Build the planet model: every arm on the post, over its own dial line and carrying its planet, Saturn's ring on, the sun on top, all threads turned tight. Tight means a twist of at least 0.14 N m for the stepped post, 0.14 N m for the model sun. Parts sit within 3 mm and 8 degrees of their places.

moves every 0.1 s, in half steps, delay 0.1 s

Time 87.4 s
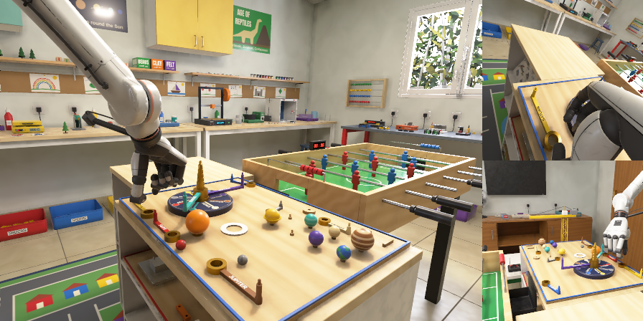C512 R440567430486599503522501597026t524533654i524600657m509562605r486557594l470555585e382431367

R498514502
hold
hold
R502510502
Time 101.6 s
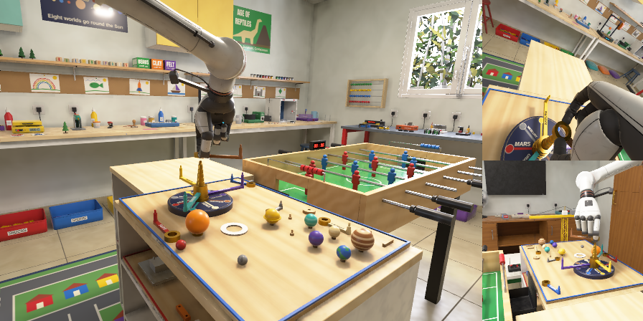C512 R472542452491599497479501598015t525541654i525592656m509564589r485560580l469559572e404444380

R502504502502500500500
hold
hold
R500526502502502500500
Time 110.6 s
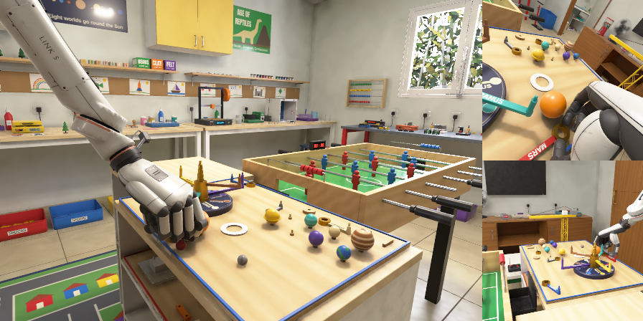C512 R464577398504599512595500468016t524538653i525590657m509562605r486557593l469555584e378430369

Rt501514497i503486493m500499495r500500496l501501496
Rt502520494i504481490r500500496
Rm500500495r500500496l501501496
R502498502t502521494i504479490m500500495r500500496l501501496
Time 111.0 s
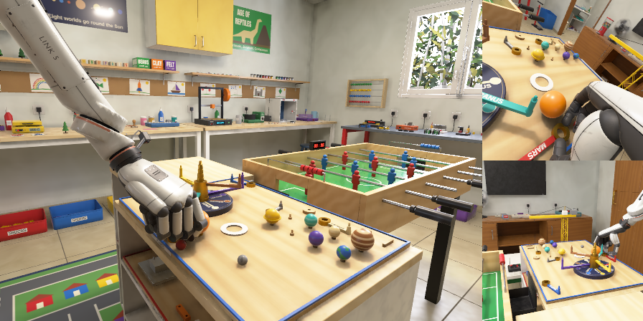C512 R464577398504599512595501467013t525540653i526589656m509561601r486557589l470556581e378430369

R500482504i503479490r500501496
R500458504t502521492m500500496r500501496l500501497
R500432504498498500500m500500496r500501496l500501497
R503424512500492502500t503522489m500500496r500501496l500501497
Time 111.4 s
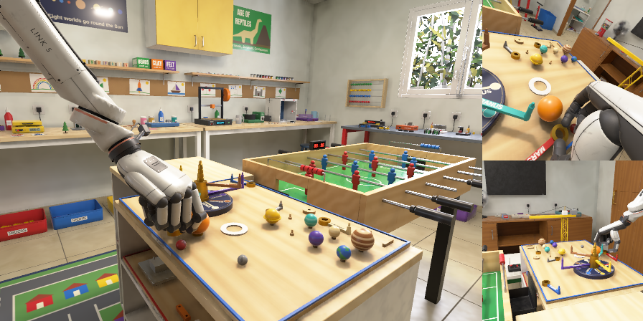C512 R464571398504599512595500467013t524540655i525587656m509562595r486558584l470557576e374428366

R505434525502482504500m500501496l500501497
R508452533501474506500r499502498
R508468537501472508500
R508476539501470506500i504481491m500502499r499502498l500501499
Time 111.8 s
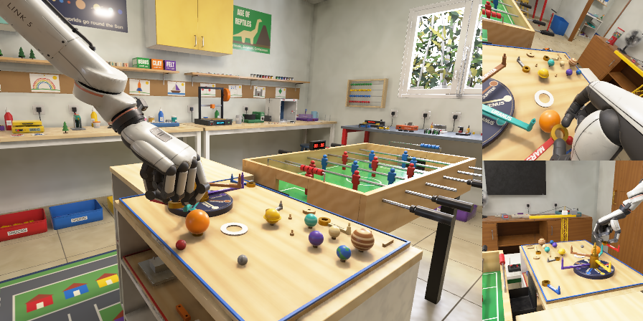C512 R465557402500599512598503481013t524540655i525587656m509562590r486559581l469559573e364426360

R508480537501472506500
R508486533501474506500
R508488535502474504500
R506490537502472504500
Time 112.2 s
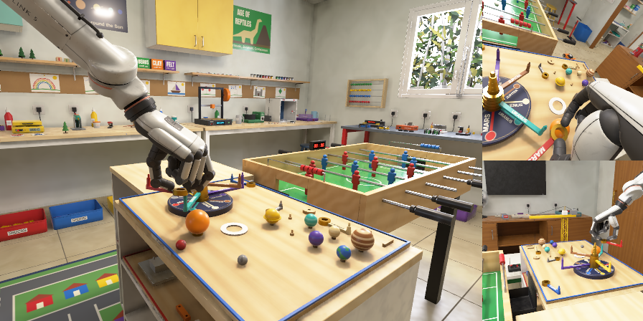C512 R466553409493599512600507501014t524541655i527587657m509564589r485560579l469560572e364426360

R506492539501472506500
R508492541501470506500
R507490545499468506500
R508486551500464504500
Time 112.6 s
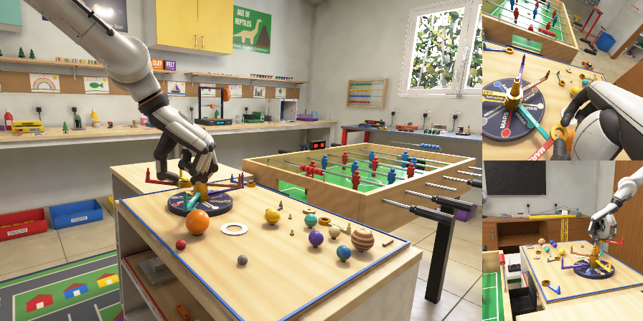C512 R467550417487599509597511523014t524541655i527587657m509564589r485560579l469560572e368427362

R508484557502458504500
R509482563502454504500
R510480570502450502500
R508480569506446499500
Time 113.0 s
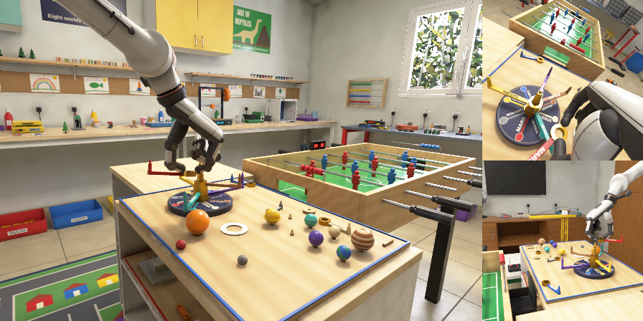C512 R469547428482598502584514552014t524541655i527587657m509564589r485560579l469560572e375428365

R508478569511446495500t504522489i502481490r500501500
R508478569513446493500
R508480571515444494500
R509490563515450494500
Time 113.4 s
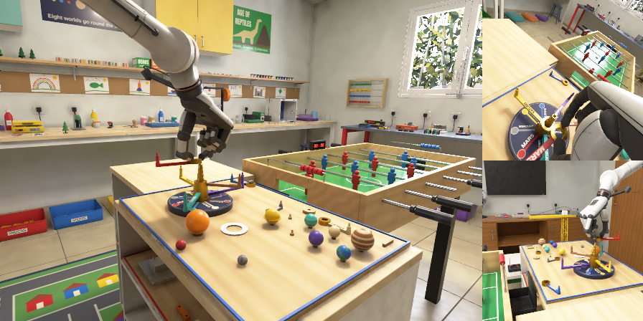C512 R470542442486599500556508582014t525541655i526587657m509564589r486561580l469560572e382431370

R509500547513464495500
R505506529508478499500
R502506514
hold
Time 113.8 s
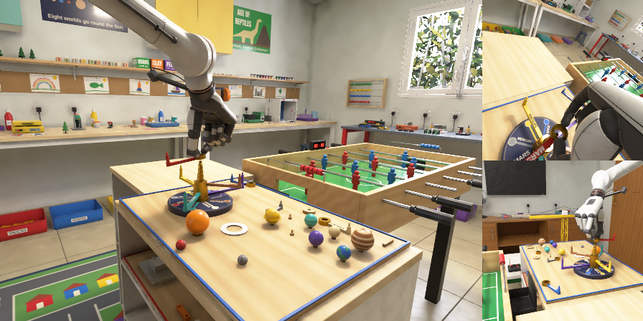C512 R472541451489599503534501594014t525541655i526587657m509564589r486561580l469560572e390435374

hold
R502502502502500500500
hold
Rt503523488i502482491
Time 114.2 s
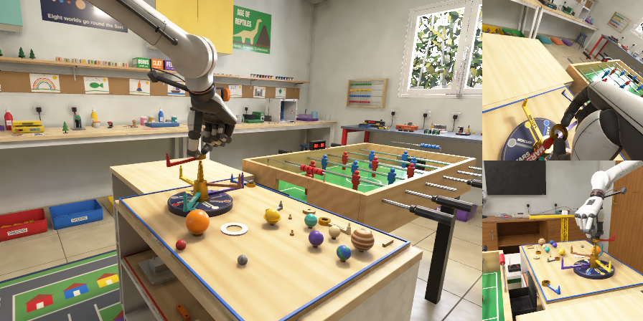C512 R472541451488599504534500594014t525541655i526587657m509564589r486561580l469560572e390435374

R502506504501504508500
R506510505502512520500
R508528505502514522500
R506550503500510514500
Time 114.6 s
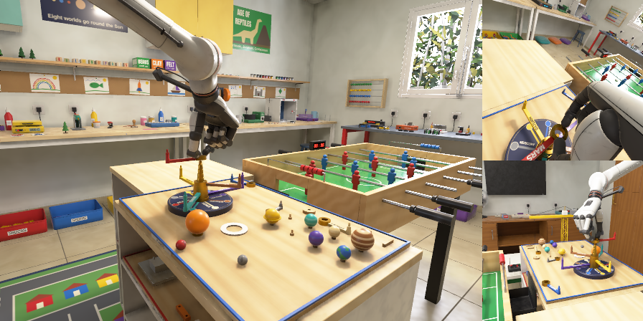C512 R472542451480598506540502592013t525541654i525588658m509564589r486561580l469560572e393436375

R502558502
R500552502
R500538502
R500528502
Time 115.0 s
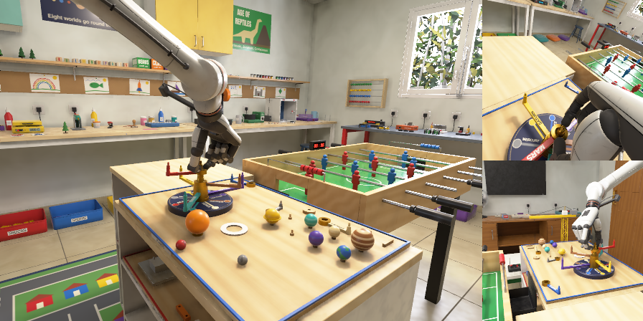C512 R472553451476597507542504591013t525541654i525588658m509564589r486561580l469560572e398440377

R502524502
R502522502
R500518504
hold
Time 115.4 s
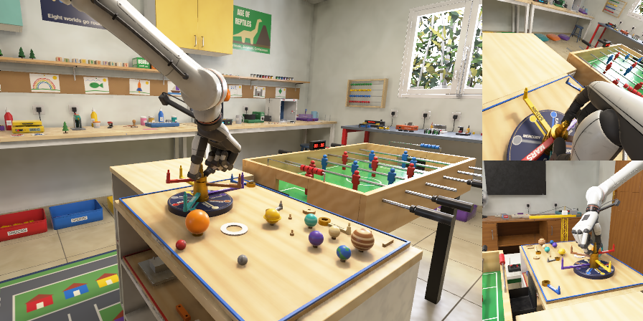C512 R472557451476597507542504591014t525541654i525588657m509564589r486561580l469560572e400441378

R500508502500500500500
hold
hold
R502502504500500500500
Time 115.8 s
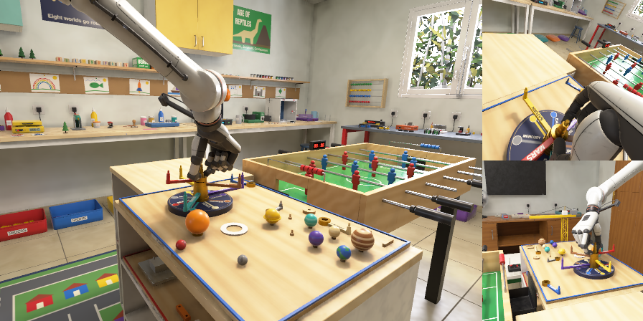C512 R472557451476597508542503591014t525541654i525588657m509564589r486561580l469560572e400441378

hold
hold
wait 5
Rt502516493i503486494
Rt501505498i501496498
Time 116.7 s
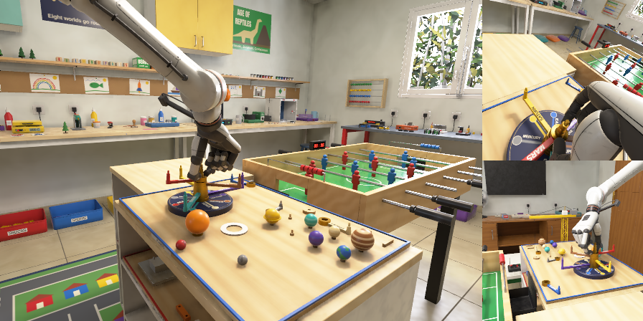C512 R472557451476597508542503591014t525541654i525588657m509564589r486561580l469560572e400441378

Rt500499500i500501500
Rt500498500i499502500r501500500l499500500
R500504502t500498500i499503500
Rt500497500i500503500
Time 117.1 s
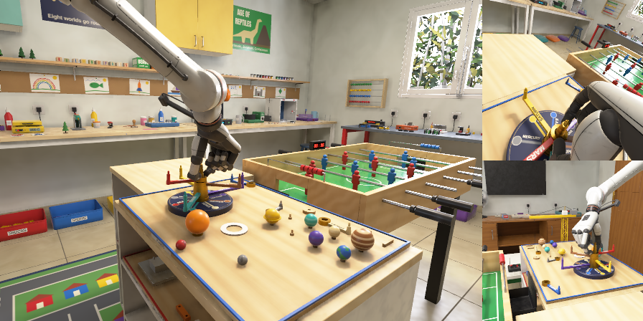C512 R472557452476597508542503591015t525540655i525588657m509564589r486561580l468560572e400441378

Rt499495500i499508499m500498507r499499502l501500502
Rt499497500i499506499m500499508r499497509l502497507
Rt499499500m500500508r499498506l502497509
Rt499501500m500500508l501498505
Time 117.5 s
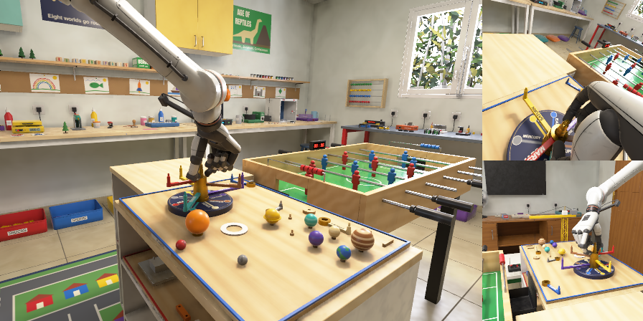C512 R472557451476597508542503591022t525536654i524596657m509563595r486559583l469559575e400441378

R502500504m500499507r500498505l500500502
R502490504498500500500m499499505l500500502
R500474504
R500448502m500500501r500500503l501500502
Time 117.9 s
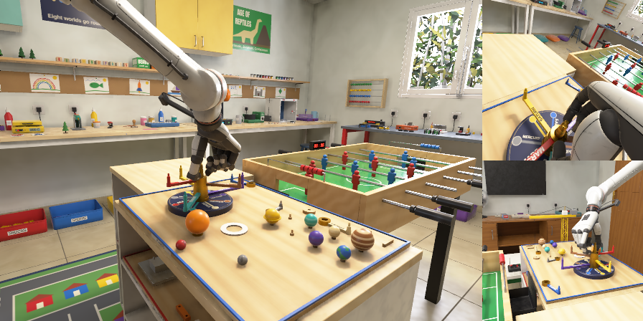C512 R472556452476597508542503591021t524536654i524597656m509562604r486557590l469557581e400441378

R501428506m500500501l501500502
R512428517498500498500
R524448537498502498500l500499501
R542488561496504496500l500499501
